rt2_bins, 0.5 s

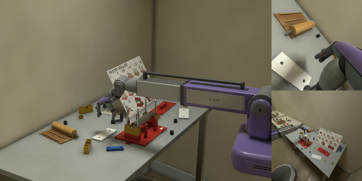R 833 -169 970, -3 -18 -98, 99 -17 0, 70, tips 15 5 122, 23 90 123, 7 90 123, -8 32 79, -18 32 71. Base. Camera 6 1676 1800, 32 -89 -32, -94 -34 1

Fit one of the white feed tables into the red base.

0 132 130 103 129 128 127 64 128 128 128 128 128 128 128 128 128 128 128 128 128 128 128 128 128 128
